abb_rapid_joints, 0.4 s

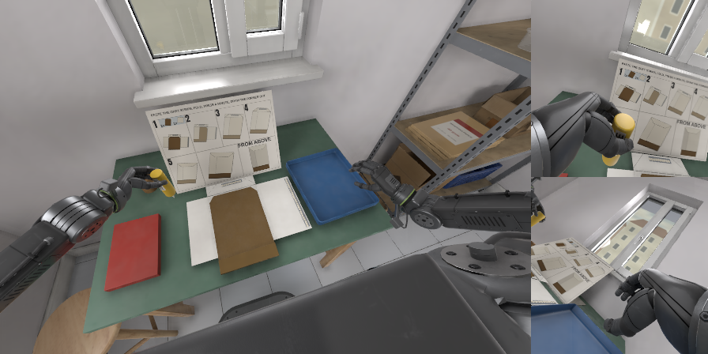R joints 37 95 -96 105 64 57 5, 394 -397 141, 71 35 -62, 55 27 79, 39, tips 12 14 104, 18 65 105, 3 66 105, -10 66 102, -23 68 92. L joints 23 62 -40 121 33 -33 101, 517 170 195, 27 -79 -56, -94 -33 2, 25, tips 12 -18 104, 18 -54 105, 3 -57 105, -11 -56 101, -24 -51 92. Torso joints 730. Base. Camera 123 -21 631, 57 -17 -80, -28 -96 0
T_ROB_R: MoveAbsJ [36.7,94.5,-95.8,104.6,64.5,56.8,4.6], vmax, fine, tool0;
T_ROB_R: g_MoveTo 39.5;
T_ROB_R: Set_thumb [12.5,13.5,104.2];
T_ROB_R: Set_index [17.6,65.3,105.2];
T_ROB_R: Set_middle [3.3,65.8,104.8];
T_ROB_R: Set_ring [-10.5,66.3,102.3];
T_ROB_R: Set_little [-22.8,67.9,91.9];
T_ROB_L: MoveAbsJ [22.6,62.2,-39.7,121.2,33.0,-33.0,100.6], vmax, fine, tool0;
T_ROB_L: g_MoveTo 24.6;
T_ROB_L: Set_thumb [11.9,-18.1,104.4];
T_ROB_L: Set_index [17.5,-53.8,105.2];
T_ROB_L: Set_middle [3.1,-56.9,105.4];
T_ROB_L: Set_ring [-11.2,-56.0,101.4];
T_ROB_L: Set_little [-23.5,-51.2,91.9];
Set_torso [729.8];
Set_base [0.0,0.0,0.0];

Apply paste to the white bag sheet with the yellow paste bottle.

T_ROB_R: MoveAbsJ [36.7,94.4,-95.8,104.5,64.5,56.9,4.6], vmax, fine, tool0;
T_ROB_R: g_MoveTo 39.8;
T_ROB_R: Set_thumb [12.1,12.9,104.5];
T_ROB_R: Set_index [17.6,65.8,105.1];
T_ROB_R: Set_middle [3.3,66.0,104.8];
T_ROB_R: Set_ring [-10.5,66.2,102.3];
T_ROB_L: MoveAbsJ [29.1,63.6,-41.2,105.7,40.0,-27.5,97.7], vmax, fine, tool0;
T_ROB_L: g_MoveTo 9.9;
T_ROB_L: Set_thumb [12.0,-30.8,101.6];
T_ROB_L: Set_index [17.3,-47.9,103.5];
T_ROB_L: Set_middle [2.8,-50.9,103.5];
T_ROB_L: Set_ring [-11.2,-55.3,101.3];
T_ROB_L: Set_little [-23.5,-51.4,91.9];
Set_base [0.0,0.1,0.0];
